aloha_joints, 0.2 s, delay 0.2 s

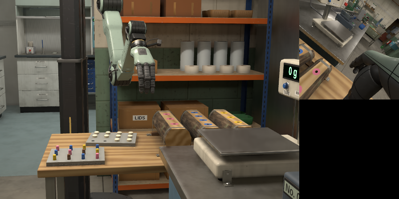R joints 70 23 115 -4 -101 5, 281 -541 1062, 0 0 -100, 22 -98 0, 112, tips 19 -13 148, 26 125 149, 5 112 149, -16 120 146. Torso joints 705. Base. Camera 294 -2102 1302, 0 98 -18, 100 0 1
[1.221, 0.409, 2.004, -0.077, -1.770, 0.089, 0.98, 0.019, -0.013, 0.148, 0.026, 0.125, 0.149, 0.005, 0.112, 0.149, -0.016, 0.120, 0.146, 0.705, 0.000, 0.000, 0.000]

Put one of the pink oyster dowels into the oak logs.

[1.221, 0.409, 2.004, -0.077, -1.769, 0.089, 0.70, 0.019, -0.013, 0.148, 0.020, 0.125, 0.148, 0.008, 0.053, 0.091, -0.014, 0.047, 0.083, 0.705, 0.000, 0.000, 0.000]
